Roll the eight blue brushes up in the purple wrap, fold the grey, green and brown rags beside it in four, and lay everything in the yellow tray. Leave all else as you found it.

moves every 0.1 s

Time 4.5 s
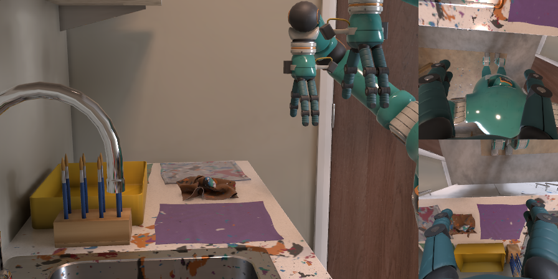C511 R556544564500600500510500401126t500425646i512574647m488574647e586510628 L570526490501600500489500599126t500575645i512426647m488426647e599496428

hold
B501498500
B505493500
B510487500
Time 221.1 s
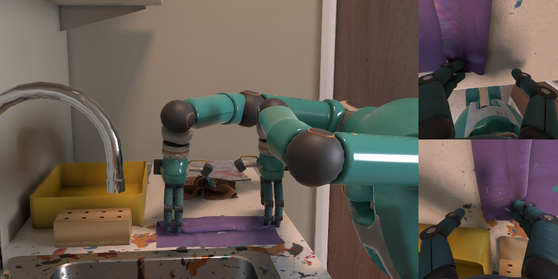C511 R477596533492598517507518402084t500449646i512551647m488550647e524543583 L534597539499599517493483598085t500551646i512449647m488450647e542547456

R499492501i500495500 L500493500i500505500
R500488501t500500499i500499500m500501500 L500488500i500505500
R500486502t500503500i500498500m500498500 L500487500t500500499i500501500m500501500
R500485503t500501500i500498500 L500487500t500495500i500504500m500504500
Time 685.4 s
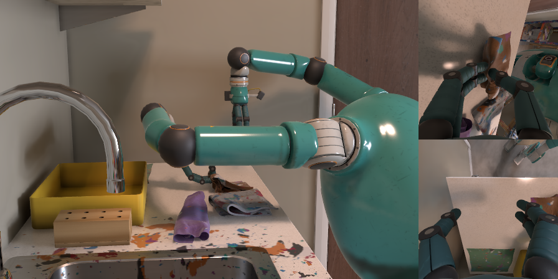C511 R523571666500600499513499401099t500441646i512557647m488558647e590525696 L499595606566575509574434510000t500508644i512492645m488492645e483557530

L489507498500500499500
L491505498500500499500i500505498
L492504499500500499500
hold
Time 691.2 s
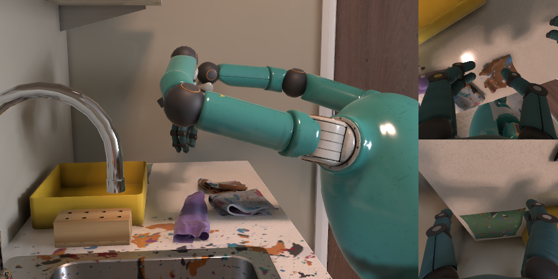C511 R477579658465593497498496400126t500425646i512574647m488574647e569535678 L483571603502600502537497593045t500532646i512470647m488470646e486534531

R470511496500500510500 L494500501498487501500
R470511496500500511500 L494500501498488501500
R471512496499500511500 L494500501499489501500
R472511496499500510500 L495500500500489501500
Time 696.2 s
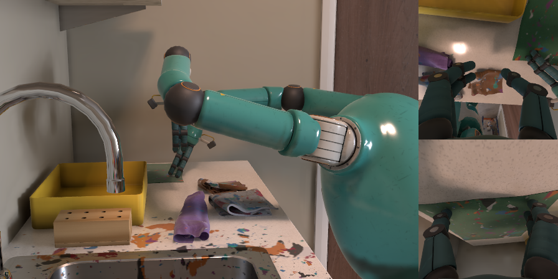C511 R473598658457590497499497400126t500424645i512575646m488574647e569548681 L478571603500600500487500599045t500532646i512470647m488470646e486534532

R518513503499500494500
R518512504499501493500t500504502
R518512504499501493500i500494502
R518512503499500493500
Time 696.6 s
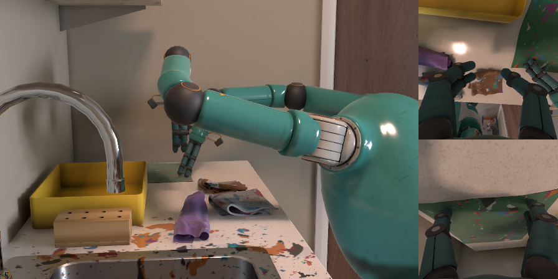C511 R480598659463593498499497400126t500424646i512574647m488574647e571546685 L478571603500600500487500599045t500532646i512470647m488470646e486534532

R518512503499500494500
R518511503499501494500
R518511504499501494500
R518510503499500493500
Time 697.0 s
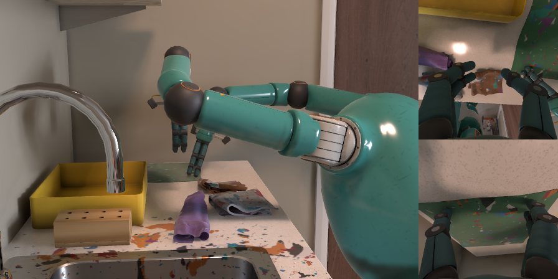C511 R487598660469595498498498400126t500424645i512574647m488574647e574545688 L478571603500600500487500599045t500532646i512470647m488470646e486534532

R518510504499500493500t500505502
R518509503499500494500
R517509503499500495500
R517508503499501495500
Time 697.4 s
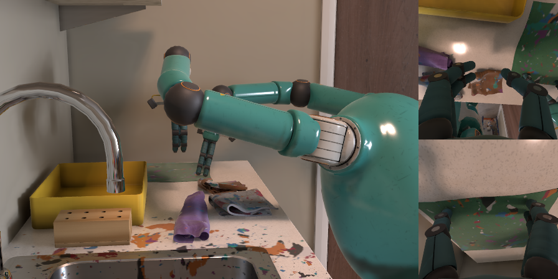C511 R494598661475597499498499400126t500425646i512574647m488574647e577544691 L478571603500600500487500599045t500532646i512470647m488470646e486534532

R517508503499501494500
R516508503499500494500
R515507502499500495500t500504501
R515506503499500495500
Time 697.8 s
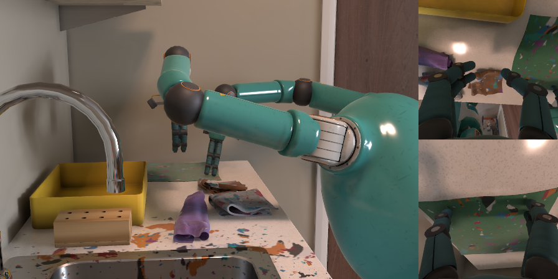C511 R501598662481598499498499400126t500426646i512573647m488574647e579543693 L478571603500600500487500599045t500532646i512470647m488470646e486534532

R515506503498500495500i500496501
R515506503499501495500
R514505502499501495500
R513505502499500496500i500499501
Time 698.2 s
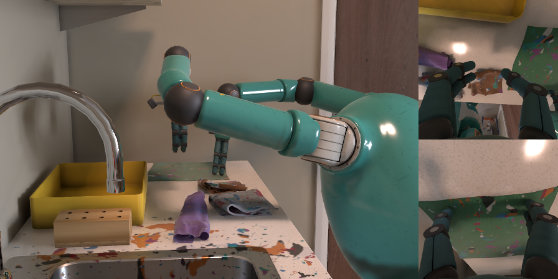C511 R507598663487599499498499400126t500426646i512571647m488574647e581543695 L478571603500600500487500599045t500532646i512470647m488470646e486534532

R513505502499500496500t500502501
R513504502499500496500i500500501
R512504502499500496500i500499500
R511504502499500497500t500501501i500499500
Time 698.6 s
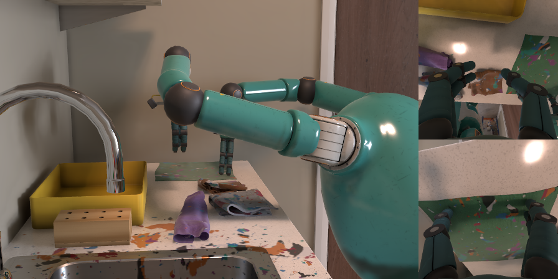C511 R512599664491600500498499400126t500426646i512573647m488574647e583542697 L478571603500600500487500599045t500532646i512470647m488470646e486534532

R510504501499500497500
R510503502499501497500
R509503502499501497500i500501500
R508503501499500497500
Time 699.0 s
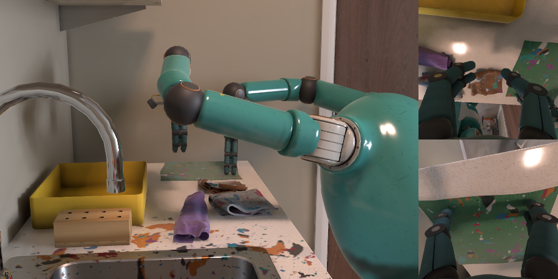C511 R516599664495600500498500400126t500425646i512573647m488574647e585542698 L478571603500600500487500599045t500532646i512470647m488470646e486534532

R507503501
R505503501
R502503500499500499500
Rt500502500i500499500
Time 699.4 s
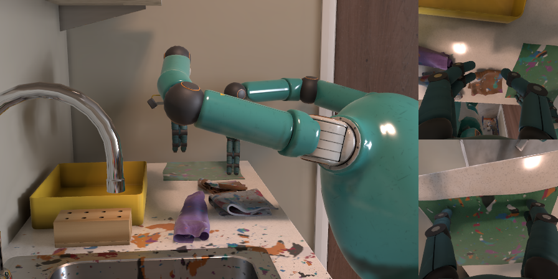C511 R517599664496600500498500400126t500425646i512574647m488574647e586542698 L478571603500600500487500599045t500532646i512470647m488470646e486534532

hold
R500502500 L499501502t500496500i500504500m500504500
R500496500t500503501 L498501508t500495500i500505500m500505500
R500491500 L497502515t500499500i500501500m500500501
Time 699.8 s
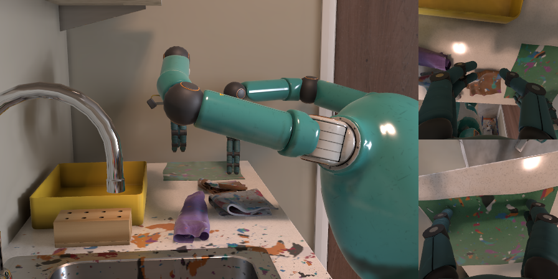C511 R517597664496600500498499400126t500426646i512574647m488574647e586542698 L477571605500600500487500599038t500528646i512473647m488473646e486534534

R500487501t500500501 L497503522500501500500t500496499i500503500m500503500
R500486501t500504500i500496500m500496500 L496504525t500498500i500502500m500502500
R500490500t500511500i500488500m500488500 L495506528500501500500t500496499i500503499m500503499
R500495500500499499500 L495507531500501500500t500501500i500501500m500501500
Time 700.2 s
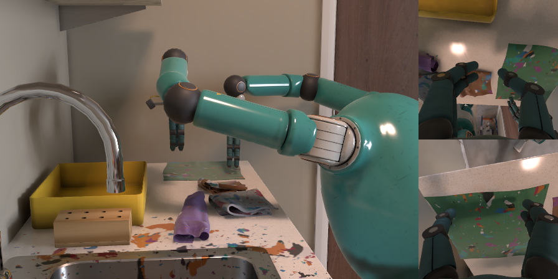C511 R518593664497600499498499400114t500434646i512565647m488565647e586539698 L475573617500600500489500599033t500525645i512475646m488475646e485535544

R500497501t500509499i500489499m500490499 L496509533500502500500t500501500
R500497501499498499500t500506499i500489499m500490499 L495509535500502501500
R500497501499498499500t500505500i500489500m500489500 L495509536e504501535
R501498501500498499500t500506500i500488500m500488500 L496510536500501500500e507500536
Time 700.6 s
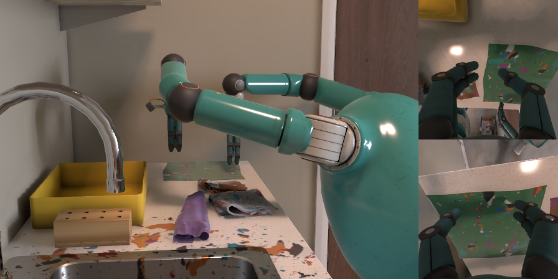C511 R518591665498600498501498400093t500442646i512552646m488553647e586539698 L473577632500600499491501600035t500526645i512475646m488475647e486536560

R501498501500498499500t500507500i500487500m500488500 L496510536500502500500
R501499501500498499500t500508500i500488500m500488500 L495511534
R500498501500498499500t500508500i500488500m500488500 L495510533500501501500
Rt500508500i500488500m500488500 L496511530500502501500
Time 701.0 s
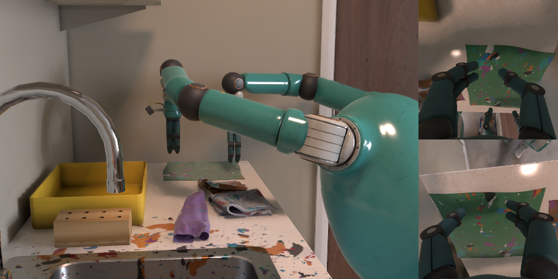C511 R518590665500600498504498400068t500452646i512537646m488538647e585539697 L471581647500600499493501600035t500526645i512475646m488475647e491538576

R501499501499499499500t500509500i500488500m500488500 L497510527
Rt500509500i500494500m500489500 L497510522
Rt500510500i500495500m500495500 L498510515
R500502500t500512500i500496500m500496500 L499510509
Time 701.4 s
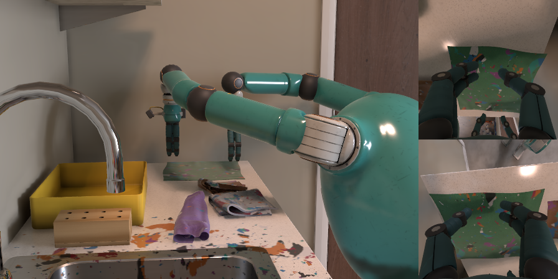C511 R518590666500600497504497400047t500463646i512528647m488527647e585539697 L470586656500600499494501600035t500526645i512475646m488475647e496540587

R500504500t500512500 L499510506
R500504500t500502499i500497499m500496499 L499510506
R500504500500499500500t500505498i500494499m500494499 L499510506
R500505500t500503499i500499500m500499500 L500510505
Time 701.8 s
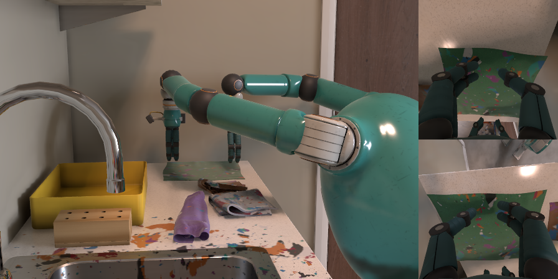C511 R518592666501600498505497400034t500471645i512523646m488523646e585540698 L469590658500600499494501600035t500526645i512475646m488475647e498542590

R500505500t500508499i500497500m500497500 L500510504
R500505500t500501501i500503501m500503501 L499509504
R501505500t500500501 L499508504
R501504500 L500508504
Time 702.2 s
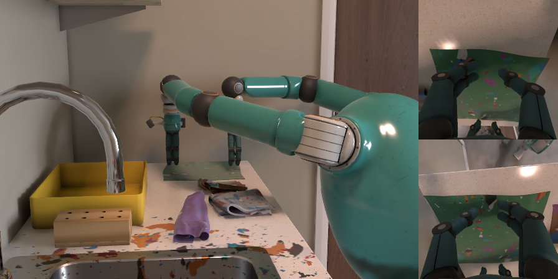C511 R519594666501600498505498400033t500474645i512524647m488524647e585541698 L469594660500600499494501600035t500526645i512475646m488475647e499544592

R500503501i500501500m500501500 L499507503
R500503500 L499505502
R500502500
hold
L500500500
hold
